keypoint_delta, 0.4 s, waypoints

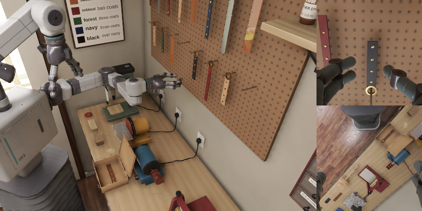R -327 457 743, 0 100 0, 33 0 94, 126, tips 0 -75 146, 12 74 147, -12 74 147. L 101 638 1079, 91 5 41, -41 -3 91, 40, tips 0 29 146, 12 -28 147, -12 -28 147. Camera 1232, 0 60 80, 100 -1 0

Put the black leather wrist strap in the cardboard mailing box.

R500500500500500500500500500 L554461530500490498497487506t500499500i500501500m500501500
